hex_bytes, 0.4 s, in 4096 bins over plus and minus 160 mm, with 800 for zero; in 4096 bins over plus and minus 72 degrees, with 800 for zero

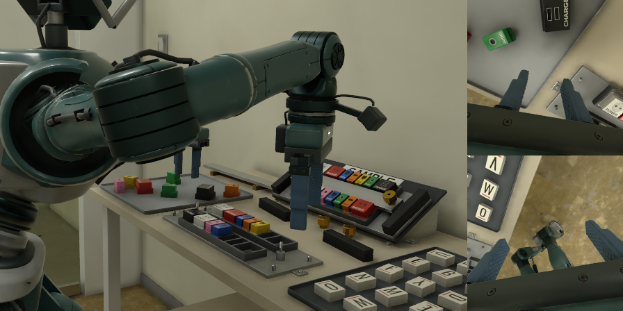R 108 223 767, 0 100 0, -29 0 -96, 110. L -113 341 1479, -1 100 0, 80 1 -60, 47. Base. Camera 435, 1 19 98, 100 -3 0

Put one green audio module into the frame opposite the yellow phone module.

8008008008008008000009634838D78057F352E92F800800800
